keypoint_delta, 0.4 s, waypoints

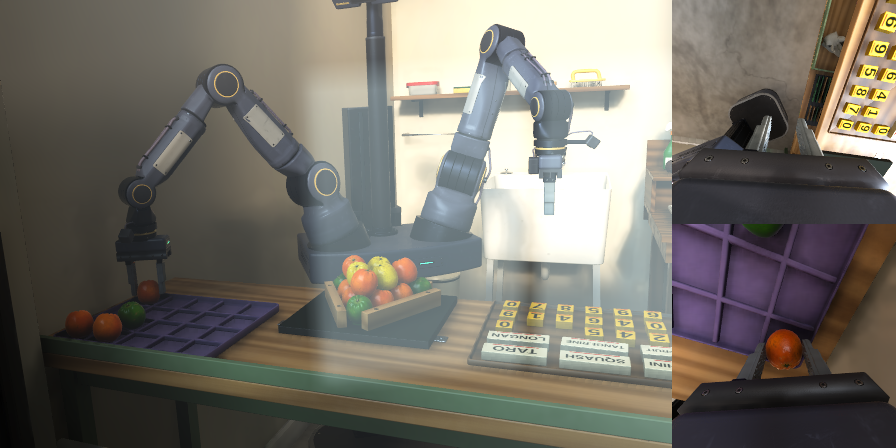R -449 404 1346, 0 100 0, -100 0 -3, 51. L 463 261 1348, 0 100 0, -30 0 -95, 36. Base. Camera 443, -1 20 98, 100 5 0

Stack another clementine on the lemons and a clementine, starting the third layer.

R517451495495500502504501501 L500500500
